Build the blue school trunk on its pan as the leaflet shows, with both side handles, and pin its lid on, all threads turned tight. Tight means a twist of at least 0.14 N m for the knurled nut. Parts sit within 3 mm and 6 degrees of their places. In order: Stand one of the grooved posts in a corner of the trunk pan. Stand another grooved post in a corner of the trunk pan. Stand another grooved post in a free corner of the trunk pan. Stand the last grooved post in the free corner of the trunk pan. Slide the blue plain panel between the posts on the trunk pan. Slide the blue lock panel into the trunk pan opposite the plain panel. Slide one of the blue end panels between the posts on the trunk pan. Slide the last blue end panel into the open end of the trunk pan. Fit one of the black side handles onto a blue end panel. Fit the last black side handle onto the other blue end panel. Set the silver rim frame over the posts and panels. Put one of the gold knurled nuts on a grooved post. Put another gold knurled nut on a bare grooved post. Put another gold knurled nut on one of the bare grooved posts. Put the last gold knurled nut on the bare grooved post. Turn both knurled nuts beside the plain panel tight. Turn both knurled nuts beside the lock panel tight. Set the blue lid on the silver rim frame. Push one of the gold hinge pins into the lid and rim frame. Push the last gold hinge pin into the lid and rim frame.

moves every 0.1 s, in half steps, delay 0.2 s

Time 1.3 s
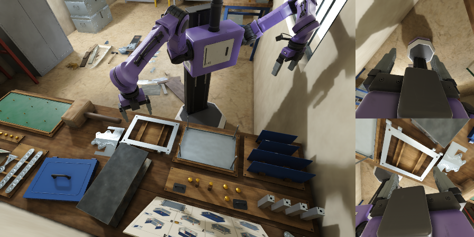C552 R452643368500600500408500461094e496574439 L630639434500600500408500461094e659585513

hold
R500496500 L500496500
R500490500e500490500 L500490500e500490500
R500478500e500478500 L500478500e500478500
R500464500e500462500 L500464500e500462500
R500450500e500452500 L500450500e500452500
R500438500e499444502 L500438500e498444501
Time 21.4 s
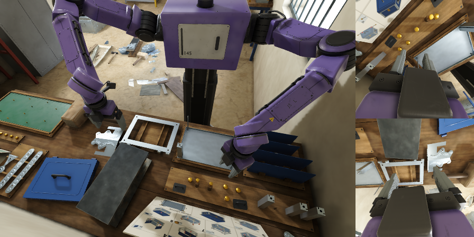C552 R430635348500600500401500513094e405546421 L545655310488599496458499591046e612569361

L631520416497572505500e513554500
Re500500500 L617516424498584507500e494554495
L587512444498578507500
L551508468497554505500
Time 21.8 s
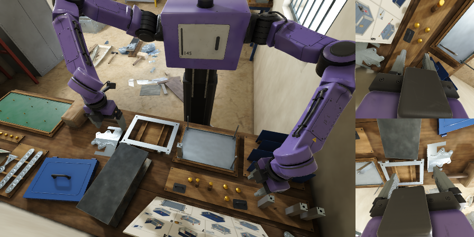C552 R430635348500600500401500513094e405546421 L567658296486599500490499600046e618578363

L521504487
hold
hold
hold
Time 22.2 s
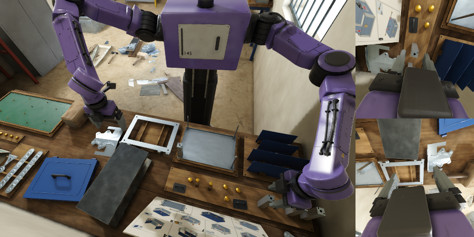C552 R430635348500600500401500513094e405546421 L578659289483598505525499597046e616583362

L500522500
L498542501
L498558501
L498558501
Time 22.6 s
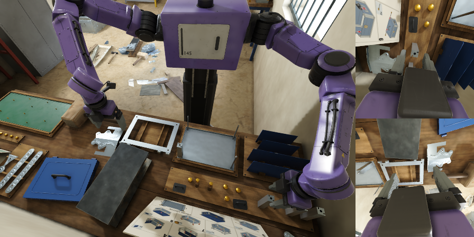C552 R430635348500600500401500513094e405546421 L578660289483598504525500597046e616584362

L498546501
L500530500500498500460
L500516500500500500460
L500506500500500500465
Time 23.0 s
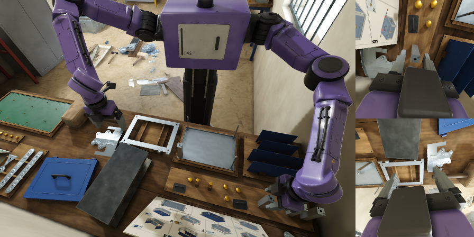C552 R430635348500600500401500513094e405546421 L578669289483598505525500597046e613588361

hold
L498500501
L498476501
L498450501
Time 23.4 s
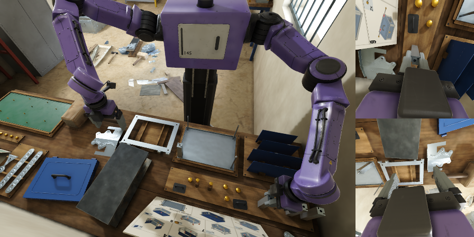C552 R430635349500600500401500513094e405546421 L578670289483598505525500597021e612588361

L500424500
L497410505498504501500e526458509
L483394526498528499500e531454512
L463380551497552497500e537444520
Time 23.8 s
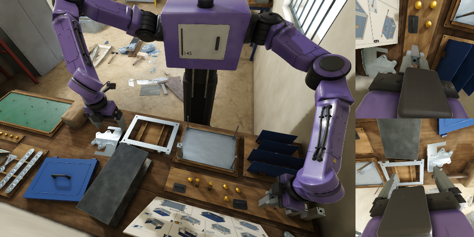C552 R430635348500600500401500513094e405546421 L578665289483599505525500597021e614585362

L440384583496568495500e538440522
L422400607496570495500e537446524
L408420629498564494500e530456522
L400436637501558496500
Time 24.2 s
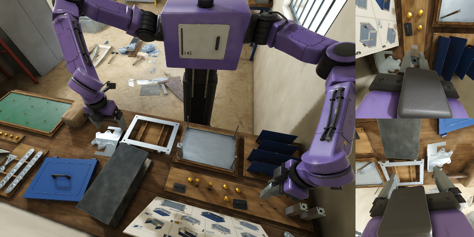C552 R430635348500600500401500513094e405546421 L573647295486599506545501589021e620577364

L397450642501554498500
L395460643501552498500
L394470645501550498500e482472495
L392474646501550498500e469480487
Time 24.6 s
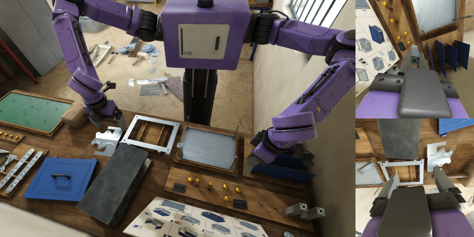C552 R430635348500600500401500513094e405546421 L560637312490599508569501572021e624570367

L391480648504548499500
L391484648504548499500
L393490648504550499500
L393496648504552501500
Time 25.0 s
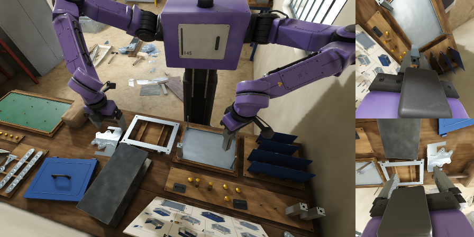C552 R430635348500600500401500513094e405546421 L541631337494599510588500548021e620566366

L393502648504556501500e396494469
L393512648506562500500e388504469
L402528637507576502500e378530470
L415540618509584503500
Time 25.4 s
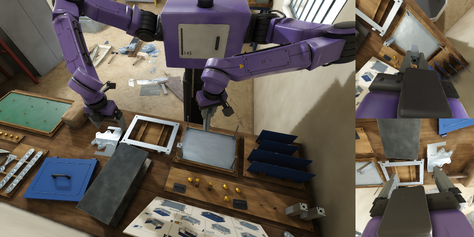C552 R430635348500600500401500513094e405546421 L523630360498599513598499522021e607562361

L442536583507566504500
L468522545505540503500
hold
hold
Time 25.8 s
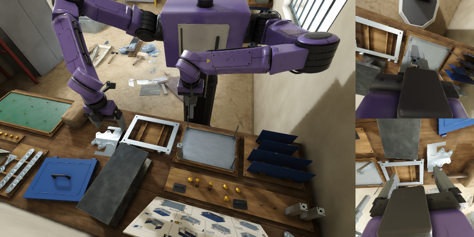C552 R430635348500600500401500513094e405545421 L509635379504599516598499481021e589567357

hold
hold
L499504502
L499510504501500502500
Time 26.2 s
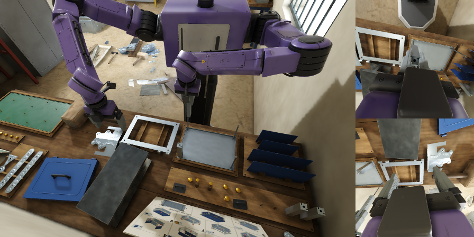C552 R430635348500600500401500513094e405546421 L508636381504599517597500474021e587568357

L501518504
L501524502
hold
hold
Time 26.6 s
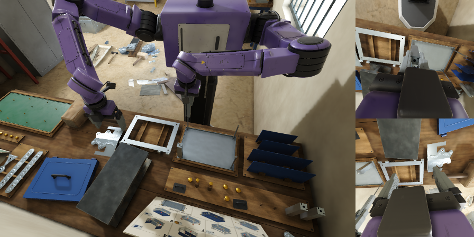C552 R430635348500600500401500513094e405546421 L508638382504598517597501474021e587569357

L500504500
hold
hold
hold
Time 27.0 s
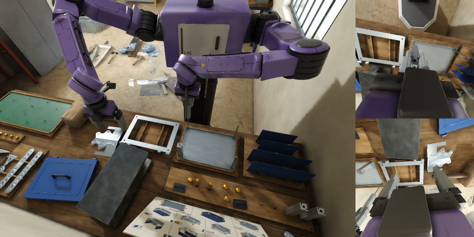C552 R430635348500600500401500513094e405546421 L508640382504598517597501474021e587570356

L500526500
L500552500e493538496
L501574502
L500582500
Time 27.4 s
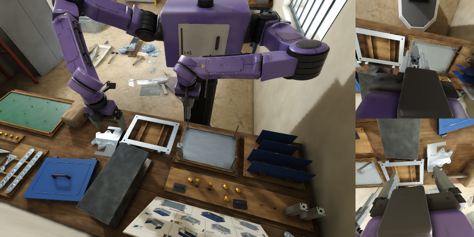C552 R430635348500600500401500513094e405546421 L508642382504598517597501474021e587571356

L500584500
L500584500e494556500
L501584502
L501582502
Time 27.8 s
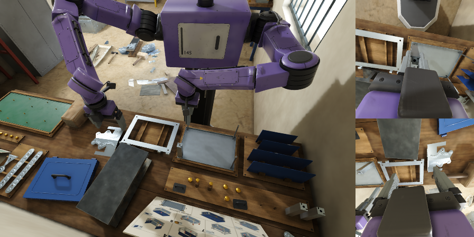C552 R430635348500600500401500513094e405545421 L508655382504598517597501474021e585578356

L501566502
L500546500
hold
L502522501
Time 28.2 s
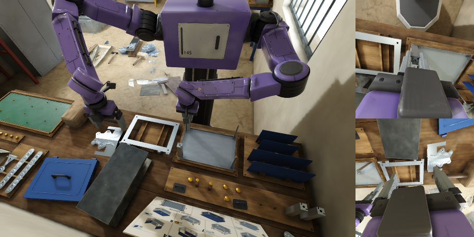C552 R430635348500600500401500513094e405545421 L507666382504598517597501474022e584587356

L501518502
hold
hold
hold
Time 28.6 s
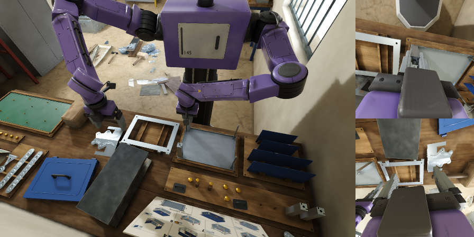C552 R430635348500600500401500513094e405545420 L508669382504599517597500474021e583588356

L500502500500500500525
hold
hold
hold
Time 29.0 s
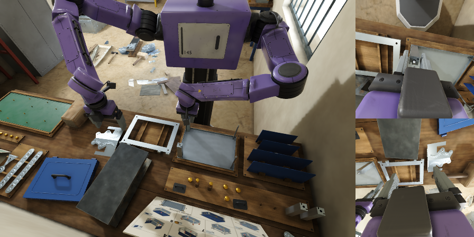C552 R430635348500600500401500513094e405545421 L508669382504599516597501474045e583588356

L501476502
L501438502e511468496
L500422500
L500440500
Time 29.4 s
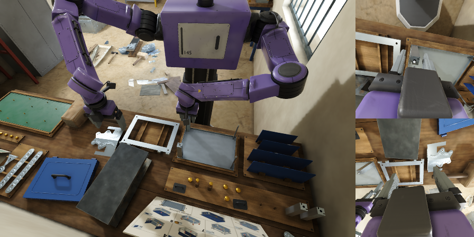C552 R430635348500600500401500513094e405545421 L508668382504599517597501474046e583588356

hold
hold
hold
hold
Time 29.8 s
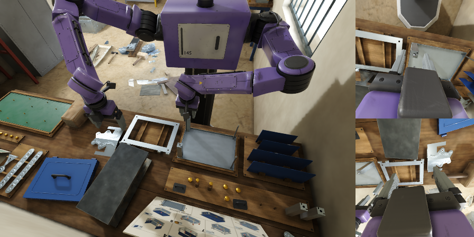C552 R430635348500600500401500513094e405545421 L508659382504599516597501474046e585582356

hold
Le490460501
Le475416506
L500498500e460382514
L500498500e447376525
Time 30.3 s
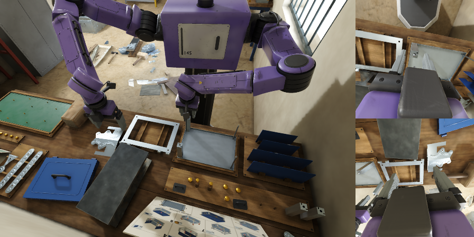C552 R430635348500600500401500513094e405545421 L508659382504599517597501474046e584581356

Le442374537
Le436386545
Le433392554
Le433404560
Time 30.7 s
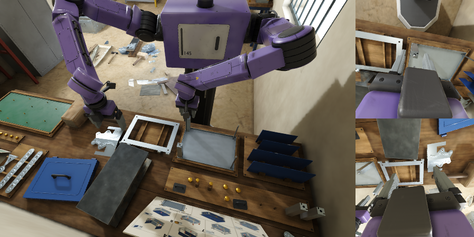C552 R430635348500600500401500513094e405546421 L507659382504599517597501474046e577563359

Le431414567
Le440432562
hold
hold
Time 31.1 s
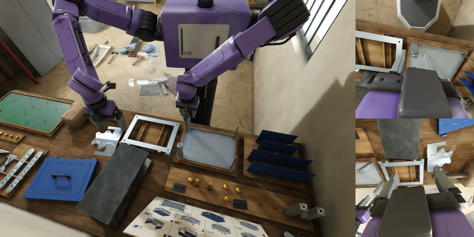C552 R430635348500600500401500513094e405546421 L508659382504599517597501474046e566546368

hold
hold
hold
hold
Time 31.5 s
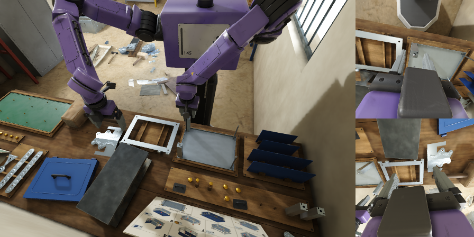C552 R430635348500600500401500513094e405546421 L508659382504599517597501474046e561541373

L509488489493466498500
L522476475488434493500
L544468451483406493500
L564466430481396493500
